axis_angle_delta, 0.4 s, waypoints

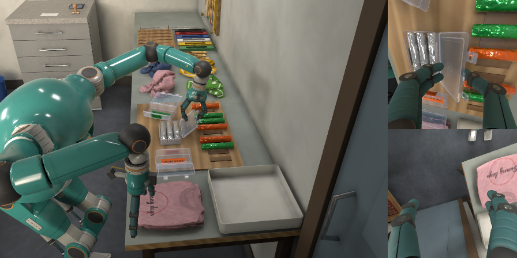R 475 -380 221, 0 0 -100, 0 100 0, 126, tips 0 -75 146, 12 74 147, -12 74 147. L 515 309 99, -18 -7 -98, 95 25 -19, 33, tips 0 26 145, 12 -24 146, -12 -25 146. Base. Camera 695 -1035 933, -10 83 -55, 99 14 2

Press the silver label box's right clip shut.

right position: 0.0 0.0 0.0
left position: -6.1 -1.6 3.0; rotation: 0.24 -0.97 -0.01 4.4; thumb: 0.0 -0.1 0.0; index: 0.0 0.0 0.0; middle: 0.0 0.0 0.0
base: 0.0 0.0 0.0
